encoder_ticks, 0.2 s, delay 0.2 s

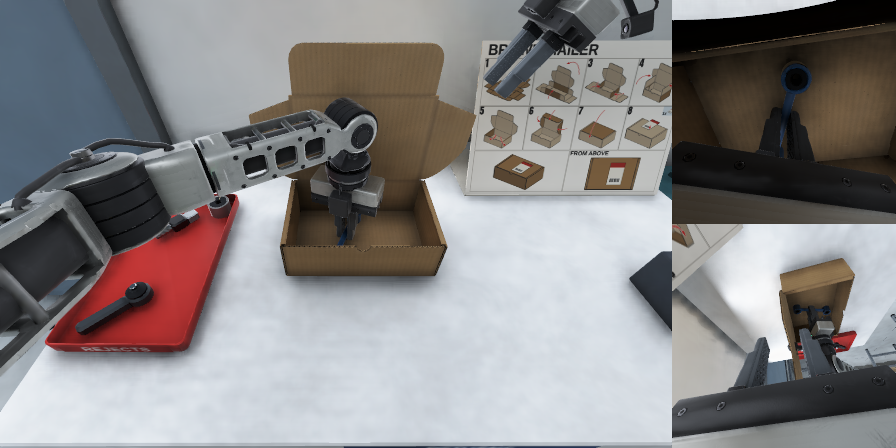R joints 110 32 -105 41 -46 95 -78, 581 -242 1060, 0 50 -87, -100 0 0, 38. L joints 76 3 -82 64 74 -90 39, 503 -18 819, 0 0 -100, -35 -94 0, 9. Torso joints 348. Base. Head 0 45. Camera 121 0 1223, 70 0 -71, 0 -100 0
3298,2416,858,2517,1519,3125,1161,38,2913,2087,1117,2773,2895,1021,2490,9,348,0,0,2048,2049,2563

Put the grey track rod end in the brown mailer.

3299,2416,858,2515,1520,3126,1161,38,2928,2092,1119,2785,2908,1010,2496,21,347,0,0,2048,2049,2562
